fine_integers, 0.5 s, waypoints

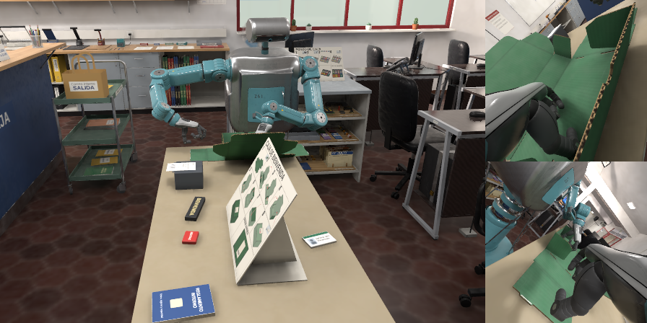R 372 -392 61, 11 26 -96, 5 96 27, 27, tips 16 18 107, 16 76 108, 6 43 74. L 389 -88 -1, -1 0 -100, -84 55 0, 28, tips 16 -17 107, 16 -77 107, 6 -43 74. Base. Camera 2173 -489 715, -91 16 -39, 18 98 0
37194,-39172,6126,934,30071,4060,2730,1563,1757,10661,1606,7640,10776,618,4336,7392,38887,-8844,-96,14897,-27580,-15,2791,1592,-1699,10654,1607,-7660,10735,629,-4321,7406,0,0,0

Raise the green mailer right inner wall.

37763,-40599,2141,770,30161,3179,2750,1571,1767,10663,1617,7689,10770,616,4346,7358,38831,-8638,-1095,14838,-27499,-442,3187,1655,-1701,10651,1412,-8416,11144,629,-4321,7416,-4,-2,-2
